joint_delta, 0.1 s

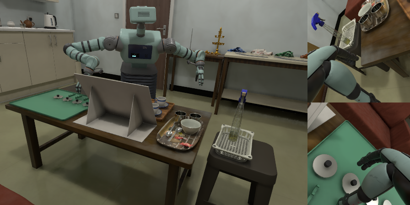R joints 22 82 -13 134 62 -100 125, 493 -374 92, -1 0 -100, 80 -60 -1, 71, tips 13 -3 105, 18 80 105, 4 81 105. L joints -9 63 40 134 84 -83 48, 450 419 165, 0 0 -100, -100 0 0, 81, tips 13 11 103, 18 -89 104, 3 -89 105. Torso joints 19. Base. Camera 1735 -55 497, -93 11 -36, 10 99 6

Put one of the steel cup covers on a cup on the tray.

R379559589470504555543501t500500500i500500500m500500500 L500501500500500499501500t500499500i500501500m500500500 B500500500
